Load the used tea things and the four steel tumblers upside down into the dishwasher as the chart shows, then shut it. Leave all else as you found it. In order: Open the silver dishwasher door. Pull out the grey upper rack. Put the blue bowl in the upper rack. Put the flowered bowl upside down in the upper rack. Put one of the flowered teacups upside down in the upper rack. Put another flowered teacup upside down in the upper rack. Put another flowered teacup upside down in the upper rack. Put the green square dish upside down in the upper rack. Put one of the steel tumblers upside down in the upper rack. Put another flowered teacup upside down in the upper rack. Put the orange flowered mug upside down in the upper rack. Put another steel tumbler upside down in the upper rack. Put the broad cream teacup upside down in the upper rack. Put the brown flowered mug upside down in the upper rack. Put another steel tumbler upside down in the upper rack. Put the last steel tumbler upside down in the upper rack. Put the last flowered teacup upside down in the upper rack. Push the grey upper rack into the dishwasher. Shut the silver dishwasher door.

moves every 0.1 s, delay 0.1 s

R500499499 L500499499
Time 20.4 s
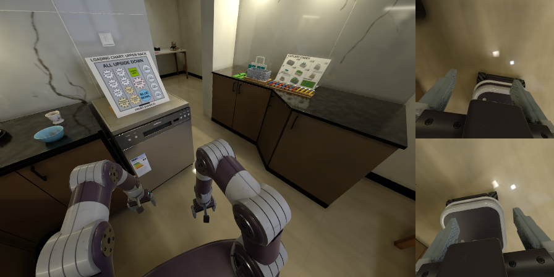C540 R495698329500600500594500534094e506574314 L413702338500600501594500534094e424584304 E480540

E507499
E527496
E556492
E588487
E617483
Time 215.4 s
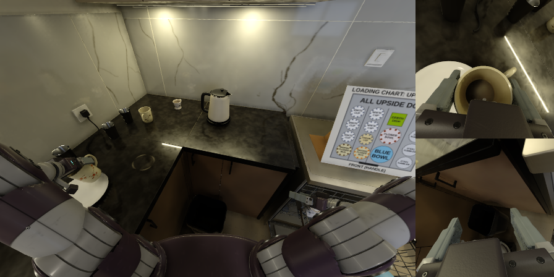C543 R609669327450559563584551519085e605574278 L363627338479572566581474553082e425545274 E500543

R455474507499498513503 L558497533509507486500
R455474508499498513500 L561497530509508485500
R455474508498498514500 L564496528509509484500
R456474508498498514500 L566496524508509483500
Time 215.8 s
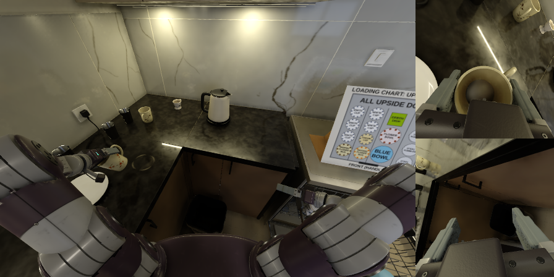C543 R587657331438549561572567519091e597567281 L390627354502564577578451539082e429545277 E500543

R456473508498498514500 L568496521507509483500
R455473507497498515500 L570496516507509482500
R455473507497498515500 L571495512506510481500
R456472506496498515500 L571495508505510480500
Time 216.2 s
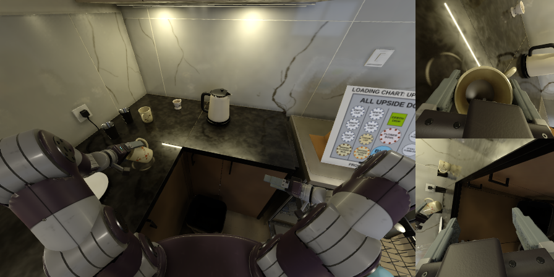C543 R569647334428539558557580518091e589561285 L418626364525553581567430525082e433545281 E500543

R458471504495498515500 L570495504504510480500
R457470502495498516500 L571495498504510479500
R458469500495498516500 L570495494503510478500
R459469496494498516500 L569495489501511477500
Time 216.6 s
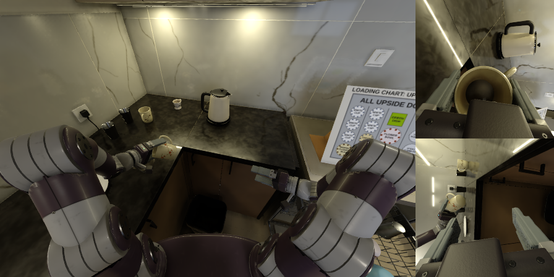C543 R553637336421529554541590513091e579556287 L444625366546540579550415514082e437547286 E500543

R459468494493498515500 L569495484499511476500
R459469493493498515500 L568494478498512475500
R460473494494498513500 L565495473497512475500
R463484502496499508500 L559495471496512476500
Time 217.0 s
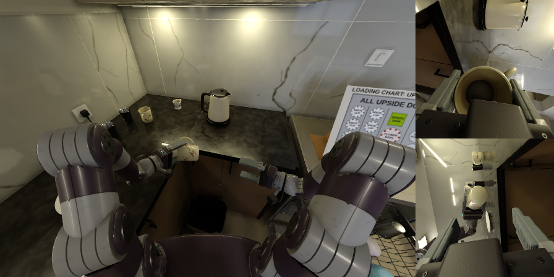C543 R533623335414515550519598503091e569551286 L476624360569518570517402509082e443551293 E500543

R467494509498499504500 L550495472495510478500
R480499508 L529496482497507486500
L511498492
R499499499
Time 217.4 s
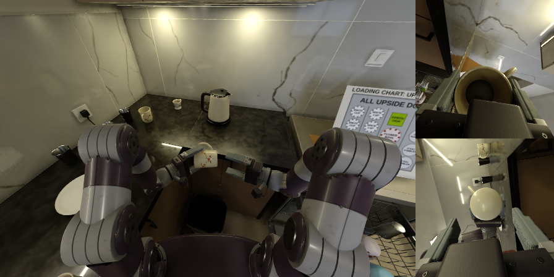C543 R520619337413510548511599499091e561549287 L495623351580502560492401514082e450556301 E500543

hold
R498500500
R488503509
R478506517501499501500
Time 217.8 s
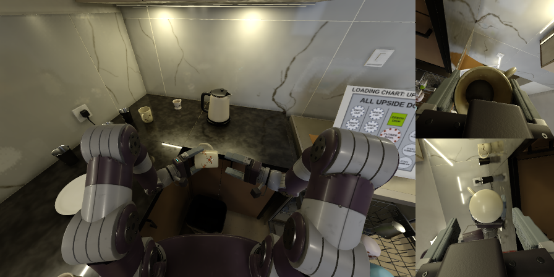C543 R519619338413510548511599500091e561549288 L496623350581500559490401514082e450556301 E500543

R472506519
R471504516500499500500
R475502511
R482500507
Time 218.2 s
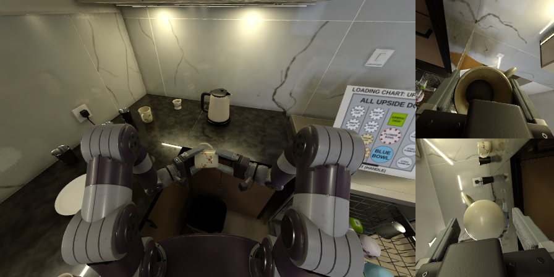C543 R509621345412509547510599500091e556552295 L496623350581500559490401514082e450556301 E500543

R491500504
R497499501
hold
R500499499500500500460
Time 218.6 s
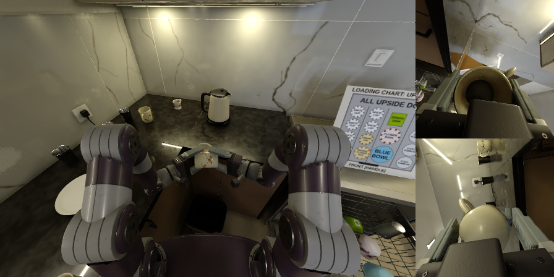C543 R504622348412509547510599500091e553553296 L496623350581500559490401514082e450556301 E500543

R500499499500500500460
R500499499500500500460
R500500499500500500490
R500500499500500500490
R500500499500500500490
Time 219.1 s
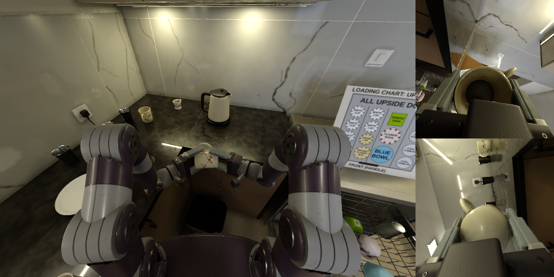C543 R504622348412509547510600500074e553553296 L496623350581501559490401514082e450556301 E500543

hold
hold
hold
hold
L500499499500500500500
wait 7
L500499499500500500512
hold
hold
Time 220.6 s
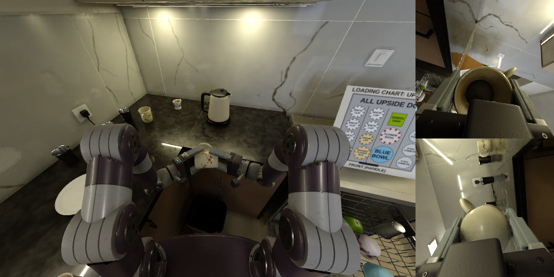C543 R504622348412509547510600500074e553553297 L496623350581501559491401514090e450556301 E500543

hold
L497499496
L483498487500500499500
R505499497501500500500 L468498479
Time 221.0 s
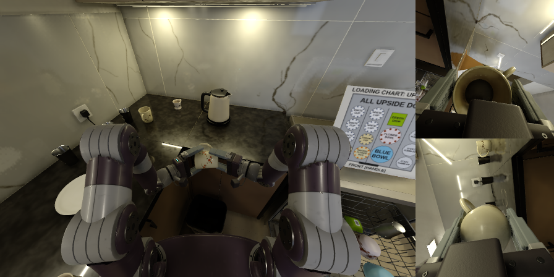C543 R504622348412509547510599500074e553553296 L496623350581501559491401514094e449556301 E500543

R523502493503501497500 L457498481501498503500
R543508491505503493500 L452499492503496509500
R556518495507505487500 L453499510504494515500
R561527500508507483500 L453500526504493520500
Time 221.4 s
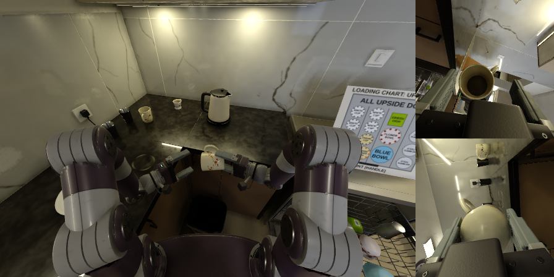C543 R514624346413512548515599504074e559553295 L479623344579504561495401513094e439554295 E500543

R562530499507507481500 L452500532503491522500
R563529495505507481500 L449500531502491522500
R563526490503506482500 L447499526502491521500
R563525486502506483500 L445499523502491520500
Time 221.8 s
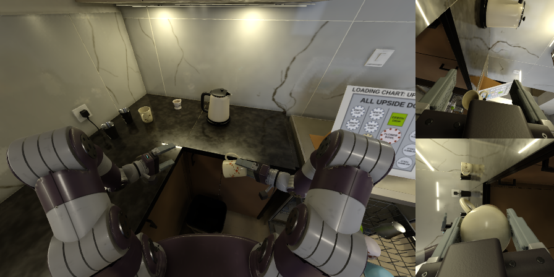C543 R539636345423528558541591511074e572555292 L459623355568523570523403509094e435549288 E500543

R563525483501506484500 L444499520501491520500
R562525481500505485500 L443499518500491519500
R561524479498505486500 L442499515500492519500
R561524477498505487500 L442499513500492518500
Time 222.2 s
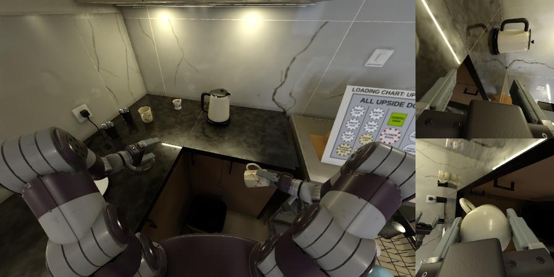C543 R566646338436543564561579509074e584558285 L435623364551538577547413512094e432548285 E500543

R561524474498505487500 L440499510499492518500
R560524471497504487500 L440498508499492518500
R559523469496504487500 L439498505498492518500
R558523468495505488500 L439498502498492517500
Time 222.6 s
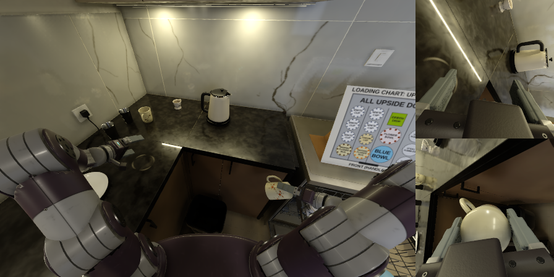C543 R592657328449555566575566503074e595562277 L411623369532549581566427518094e427548285 E500543

R558523466495505488500 L439498500498492517500
R556523463495504489500 L440498498498492517500
R554523461495504489500 L440498496497493516500
R553523459494504490500 L439498493496493516500
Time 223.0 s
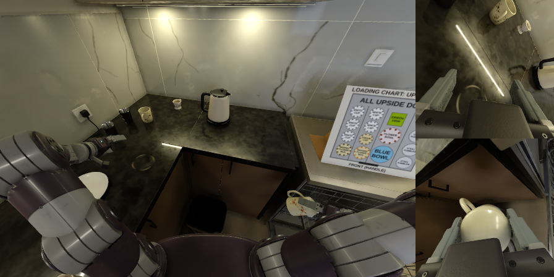C543 R616666314463567565585553494074e605568269 L387623369511557581579445527094e422550285 E500543

R552523458493505490500 L439498491496492516500
R551523456493505490500 L440498489496492516500
R548523454493504490500 L441498487496493515500
R546523451493504491500 L440497485496493515500
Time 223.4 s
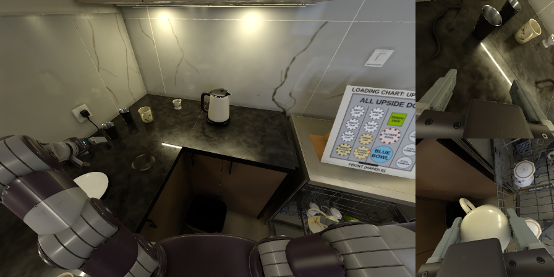C543 R638676296476576560590540485074e612576259 L362622366491562578586465538094e415553285 E500543

R544523449492504492500 L441497483495493515500
R542523447492504492500 L442498482495493515500
R539523446491504492500 L443500483495493514500
R534524449492504492500 L447503488495494512500
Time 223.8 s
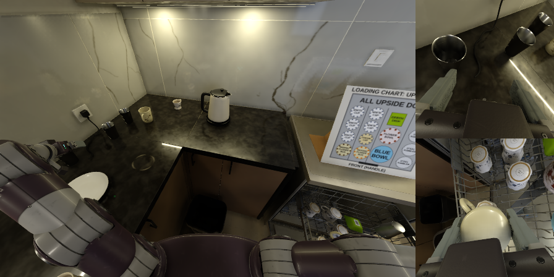C543 R656686276488584553593528478074e618586249 L338621359471563572587486547094e408557285 E500543

R525530460493503494500 L458512503497496508500
R516535472495502496500 L472517514499498505500
R508536486 L486513514
R503531495 L495504506
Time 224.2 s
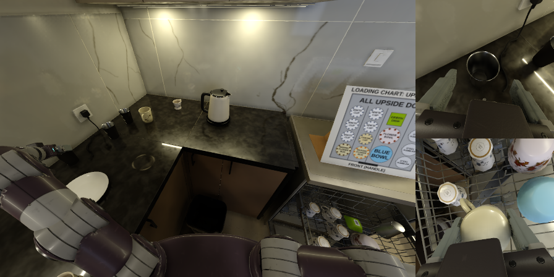C543 R667697260496589546594519473074e622599242 L322625358461563567586498552094e400566288 E500543

R501519499
R500506500500501499500
hold
hold
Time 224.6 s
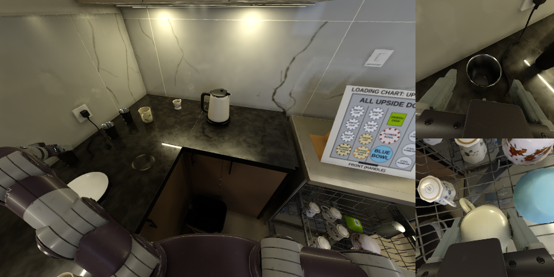C543 R668708257497589545594517472074e623606241 L319627360460562567585499552094e399568289 E500543

R500498500
hold
L499500501
R500498500
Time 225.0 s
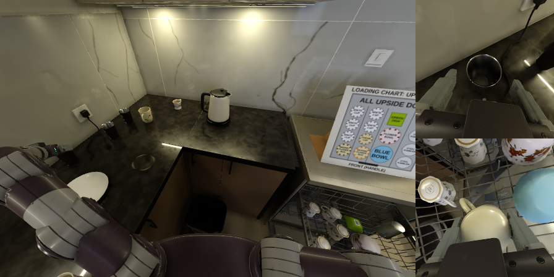C543 R668708258498589545594517471074e623606241 L320627360459562567585499552094e399568289 E500543

hold
L499500500
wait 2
R500500500
R499502499
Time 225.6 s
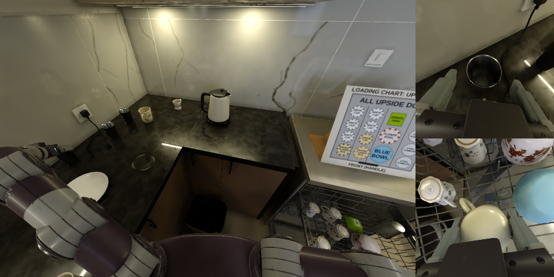C543 R668708258498589545594517471074e623606241 L319627361459562567585499552094e399568289 E500543

R498503499
R497504499
R498504499
R499504499
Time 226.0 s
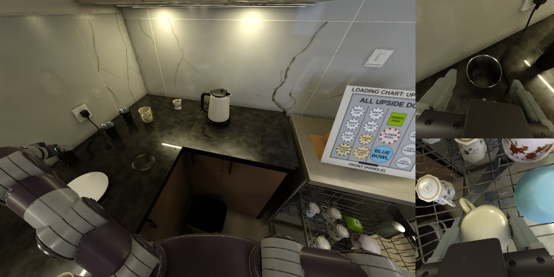C543 R667710257498589545594517471074e623607241 L319627361459562567585499552094e399568289 E500543

R500505499
R499505500
R500504500
R500504500
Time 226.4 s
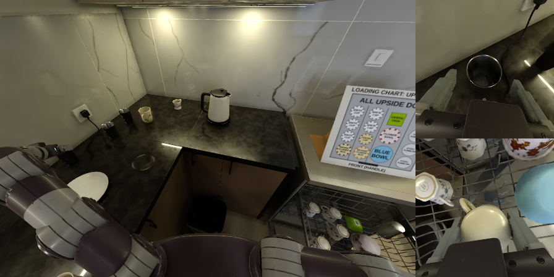C543 R667712257498589545594517471074e623609241 L319627361459562567585499552094e399568289 E500543

R500504500
R499505500
R500500500
hold
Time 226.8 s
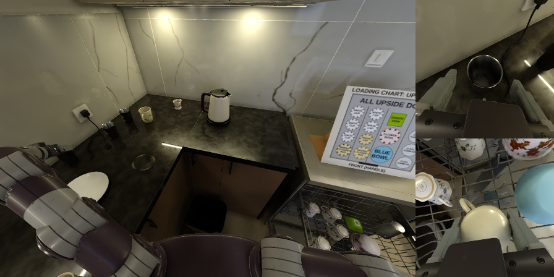C543 R668713257498589545594517471074e624611241 L319627361460562567585499552094e399568289 E500543

hold
R499500500
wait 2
R499500500500500500516
hold
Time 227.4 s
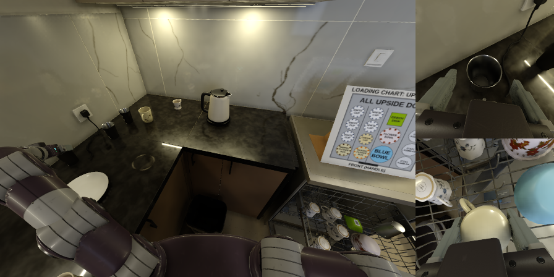C543 R668713257498589545594517471074e624610241 L319627361459562567585499552094e399568289 E500543

hold
hold
R500498499 L499500501
R500493497 L493505510
R500487494 L486511521
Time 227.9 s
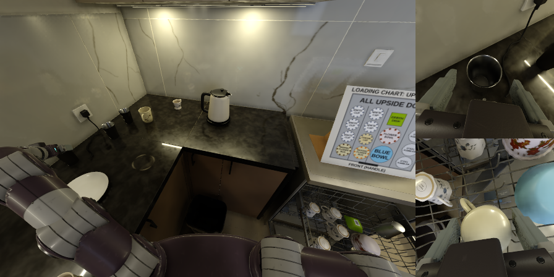C543 R667713257498589545594517471090e624610241 L319627361459562567585499552094e399568289 E500543

R500479492 L483518526500500501500
R500473490 L484520525
R500471489 L488517519
R501473490 L491513514501499500460
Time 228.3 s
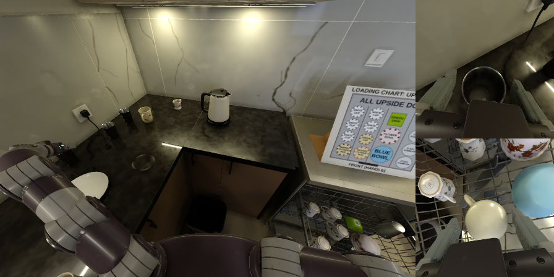C543 R668707254498589545594516471090e622604239 L314632369459562567585500552094e393580296 E500543

R501483493 L495506508501499500460
R500493497 L498502503500500500460
L500502501500500500490
L500502500500500500490
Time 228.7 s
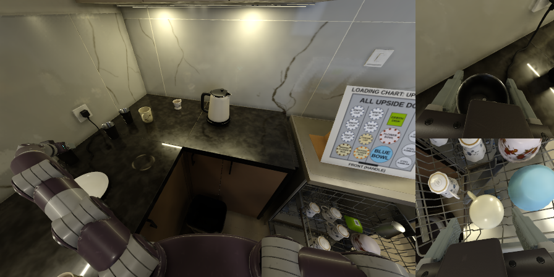C543 R668698251498589545594517471090e621598238 L311636374459562567585500552072e391587298 E500543

L500502500500500500490
hold
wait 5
R499500501
hold
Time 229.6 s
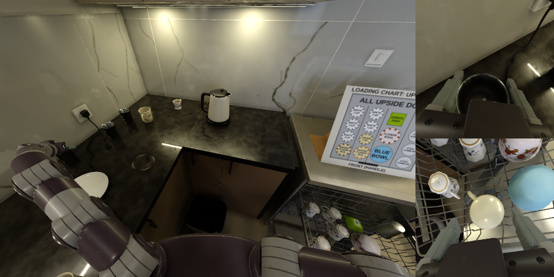C543 R668698251498589545594517471090e621599238 L311636374458562567585500553072e391586298 E500543

hold
hold
R496486511501497500500 L507491489
R491474524503492500500 L517481479501501499500
R486474539506487499500 L533475481502502496500
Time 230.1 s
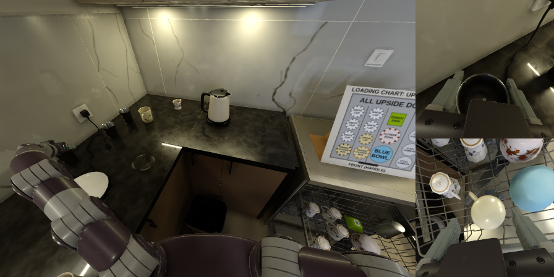C543 R667696253497589545595517473090e621597238 L312635372459562567585500553072e392584297 E500543

R480480549509484499500 L549479492503504492500
R475482555510483499500 L560488509504507489500
R472481555510482499500 L565497523504509486500
R468480554511482499500 L567502528504509485500
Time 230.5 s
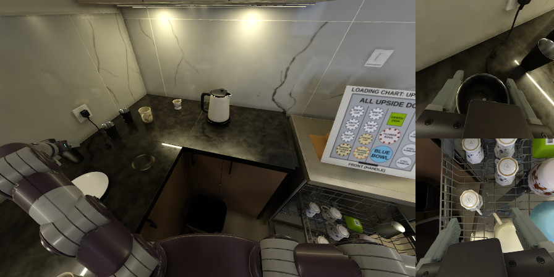C543 R659687272489584553598517495090e619588248 L330627369467561572587490548072e402567292 E500543

R466480551512482499497 L568501527505509484500
R463480549512482499500 L570501523505509484500
R462480547512482499500 L571500520504509484500
R459479546512482500500 L572501517504510483500
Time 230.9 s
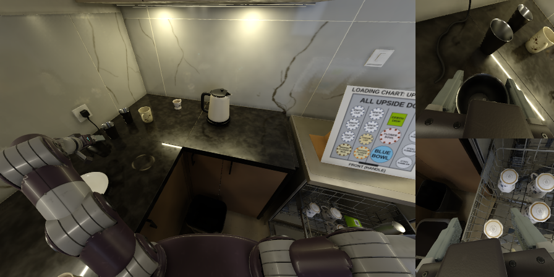C543 R645679293476576560597513522087e616582258 L358628380489561579588468536072e410561294 E500543

R457479543513482500500 L572500514504510483500
R454478540513482500500 L573501510503510483500
R452478537514483501500 L574500507502510482500
R451478534514483501497 L573500503502510482500
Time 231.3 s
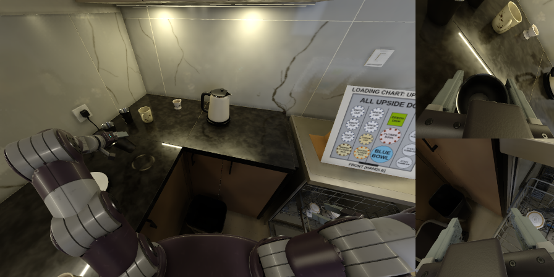C543 R627670312460566564587506548087e611576268 L388629386513557581581447524072e418558296 E500543

R449477532514483501500 L574499499501510482500
R446476529514483502500 L574499495500510481500
R445475525515484503500 L573499492500511481500
R444475521515484503500 L572499489500511481500
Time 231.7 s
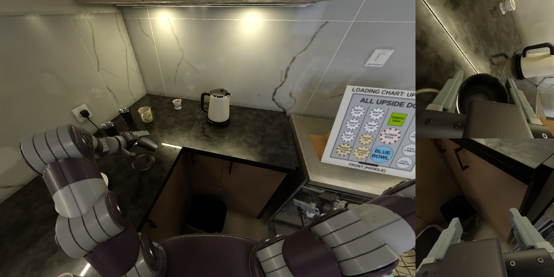C543 R609663324446555564575497566084e605572276 L415629387534550579570430514072e426556298 E500543

R443475518515484503500 L572499485499511480500
R441475514515484504500 L571499480498511479500
R440474510516485505500 L570499476497511479500
R441473505516485506500 L568498472496512479500
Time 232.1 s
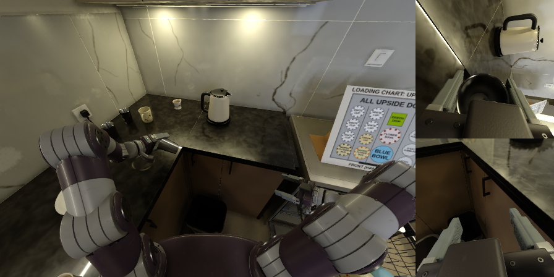C543 R582652334428538558557483581084e597568284 L448629381560537571547412506072e432555300 E500543

R441472502516485507500 L567498468496512479500
R442472498515486508500 L564498464495512478500
R442471494515487508500 L561499461493513477500
R443470489515487509500 L557499456492514477500
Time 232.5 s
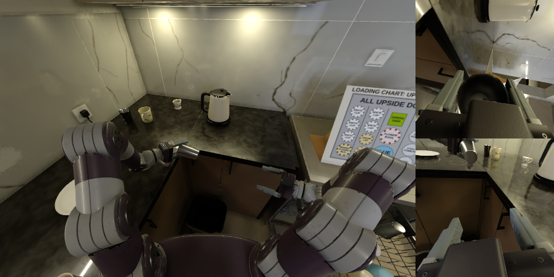C543 R560642335416522550543471585084e588566291 L473629371577522560523403506072e439557304 E500543

R444469485515488510500 L554498452491514477500
R449471483514489510500 L548498452490513478500
R457474483512491510500 L539498456490512480500
R475484488507494507500 L522499472493508487500
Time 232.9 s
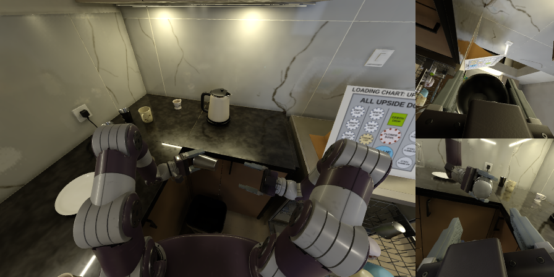C543 R534629330406500535531456584084e578563295 L499629351591499541490402519072e447563310 E500543

R491493494 L508499488
R499498498
hold
hold
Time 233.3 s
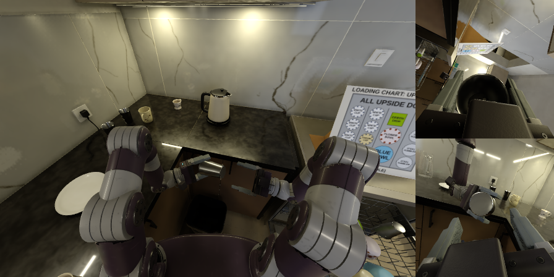C543 R528625327405492530530453583084e575563297 L505629344593491535481405526072e451567313 E500543

hold
R499499498 L500499498
hold
L500499498
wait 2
R484498500500501499500
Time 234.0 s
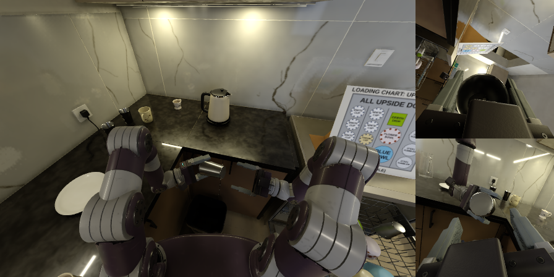C543 R528625327405492530530453583084e575563297 L505629343593491535481405526072e451567313 E500543

R469496501500501498500
R463496504500501498500
R467497507
R474498507
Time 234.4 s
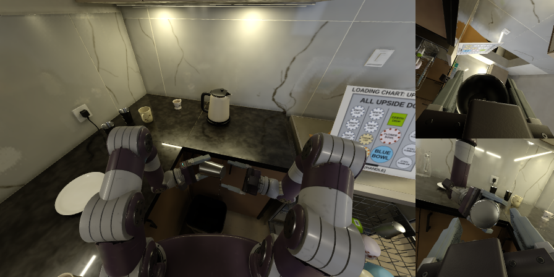C543 R516624329405494531530452583084e568561298 L505629343593491535481405526072e451567313 E500543

R481498505
R490499503
R497499500
R500499499
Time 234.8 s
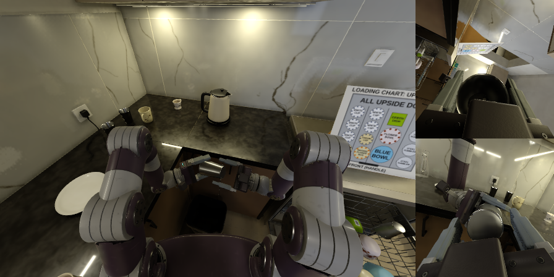C543 R509623331405494531530452583084e561560299 L505629343593491535481405526072e451567313 E500543

R500499499501501500460
R500499499501501500460
R500499499500500500460
R500500499500500500490
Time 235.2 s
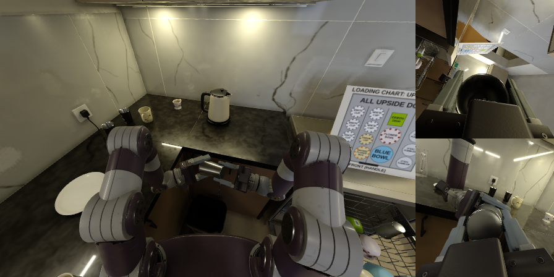C543 R509623331405494532531452582057e561560299 L505629343593491535481405526071e451567313 E500543

R500500499500500500490
R499499499500500499490
R499499499
R500499499500500500500
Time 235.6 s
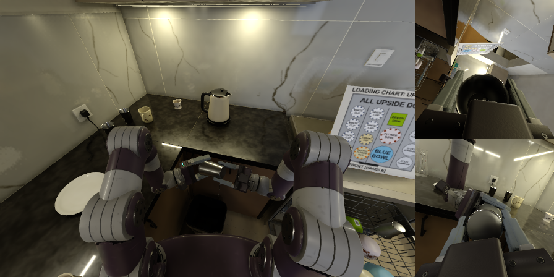C543 R509623331405494532530452582057e561560299 L505629343593491535481405526071e451567313 E500543

hold
hold
hold
B500496500
B499486500
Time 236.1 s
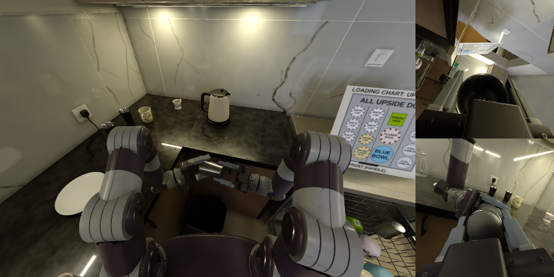C543 R509623331405494532530452582057e561560299 L505629343593491535481405526071e451567313 E500543

B499471500
B498457499
R505500499 B498446499
B498441499
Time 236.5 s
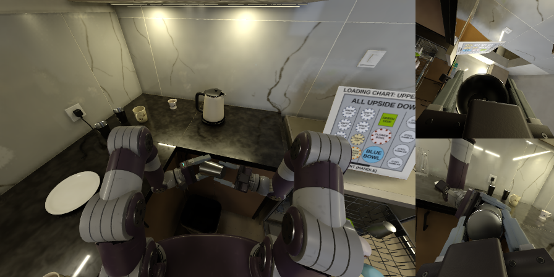C543 R510623331405494532530452582057e559560299 L506629343593491535481405526071e449567313 E500543

B498440499
B498444499
B498452499
R498499499 B498464499
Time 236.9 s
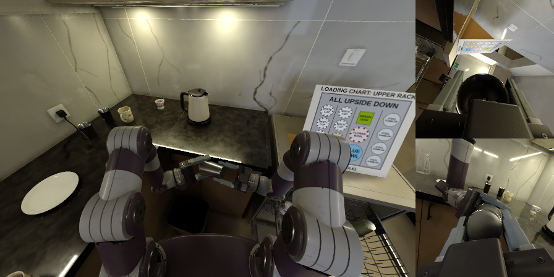C543 R509623331405494532531452582057e557560299 L505629343593491535481405526071e447567313 E500543

B499479499
hold
hold
hold
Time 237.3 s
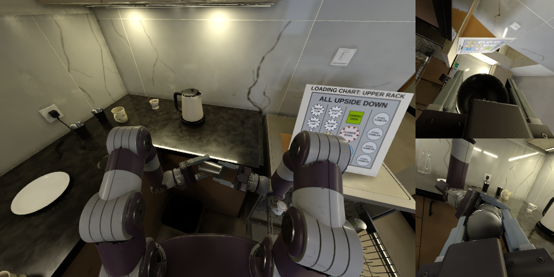C543 R508623331405494532530452582057e560560299 L504629343593491535481405526071e450567313 E500543

hold
hold
hold
hold
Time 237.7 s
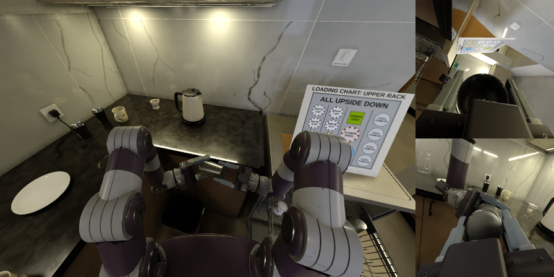C543 R509623331405494532531452582057e561560299 L505629343593491535481405526071e450567313 E500543

hold
L500499499500500500523
hold
hold
